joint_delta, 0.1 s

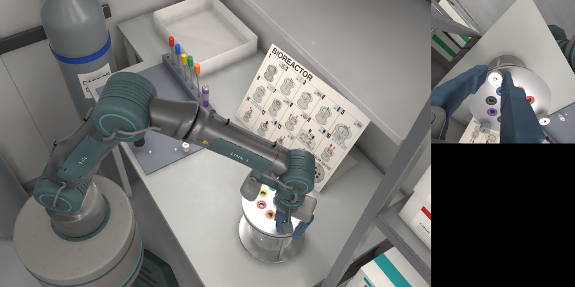R joints 66 28 89 0 63 -73, 266 -529 206, 0 0 -100, -13 99 0, 31. Torso joints 174. Base. Camera -248 -668 1223, 50 34 -80, 56 -83 0

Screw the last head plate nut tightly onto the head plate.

R508500500501500187500 B500500500
